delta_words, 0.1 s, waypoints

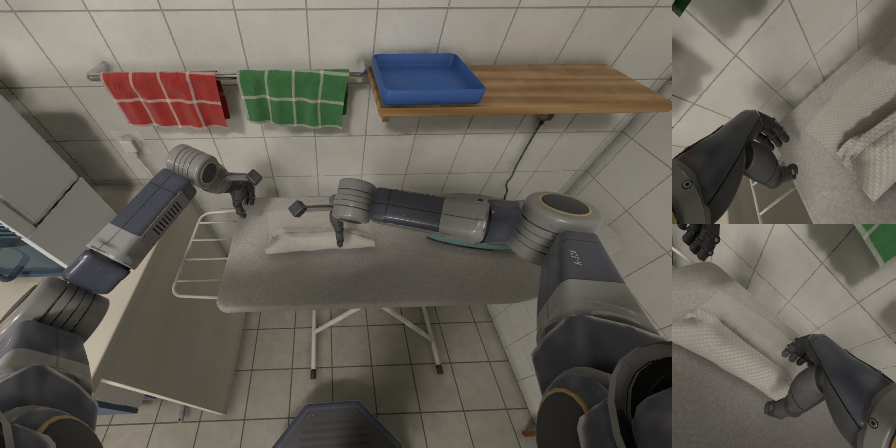R 6 536 434, 0 100 -1, -9 1 100, 76, tips 15 1 125, 21 92 125, 4 92 125, -13 93 121, -28 94 107. L -244 532 502, -1 100 -7, -10 -7 -99, 36, tips 15 -21 124, 21 -72 125, 4 -73 125, -12 -73 122, -27 -75 109. Base. Camera 1493, 0 77 64, 100 0 0

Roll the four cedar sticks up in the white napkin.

R left 16 down 1 near 14 tipaway 0 close 1t500500500i500500500m500500500r500500500l500500500 L left 9 near 1 tipaway 1 tipright 1 open 1t500501500i500500500m500499500r500500500l500500500 B500499500
